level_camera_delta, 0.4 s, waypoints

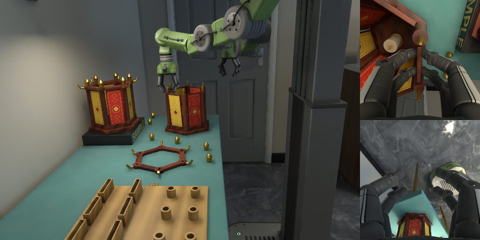R 280 263 1639, 0 100 0, 85 0 -52, 51, tips 18 -33 147, 18 33 147, -18 32 146, -18 -32 146. L -72 282 1297, 0 100 0, -99 0 11, 1, tips 18 7 147, 18 -10 147, -18 -10 147, -18 7 147. Base. Camera 455, -2 31 95, 100 6 0

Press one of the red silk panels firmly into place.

R500500500500500500500t500499500i500500500m500500500r500500500 L500497500500500500499t500488494i500519491m500517492r500483492 B500500500
